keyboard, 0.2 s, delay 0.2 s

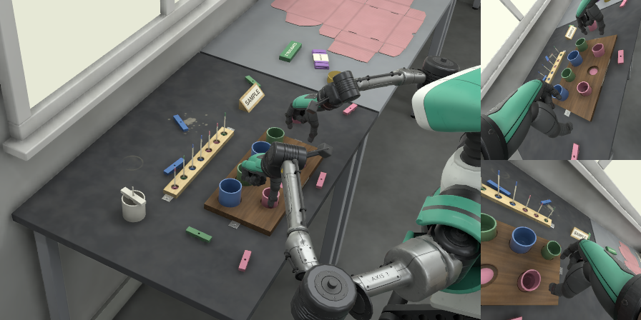R 234 1102 1433, -1 100 0, -70 -1 71, 39, tips 14 10 124, 15 83 126, 6 43 70, -10 41 61, -22 40 55. L 125 1055 1138, 0 100 0, 38 0 -92, 37, tips 15 -11 124, 15 -82 126, 6 -44 74, -10 -40 66, -22 -39 60. Base. Camera 1191, 4 65 76, 100 -7 0

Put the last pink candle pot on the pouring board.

R> d3 f4 w52 q2 L> x1
